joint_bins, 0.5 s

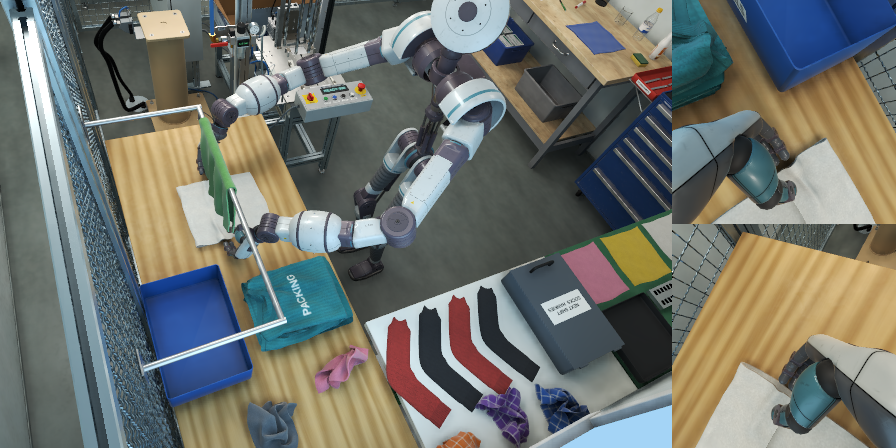R joints 51 31 -46 66 60 -60 108, 850 -188 60, 27 82 -51, 27 -57 -78, 37, tips 21 29 153, 30 86 155, 6 86 154. L joints 70 35 -86 67 78 -42 123, 847 149 51, 28 -81 -51, -25 -58 78, 37, tips 21 -30 153, 30 -86 155, 5 -88 155. Torso joints 569. Base. Camera 1120 1073 1669, -36 -44 -82, -91 38 19

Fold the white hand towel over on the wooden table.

132 135 122 141 123 122 110 78 128 128 128 128 128 128 128 128 128 137 134 121 143 115 122 115 79 128 128 128 128 128 128 128 128 127 128 128 128 128
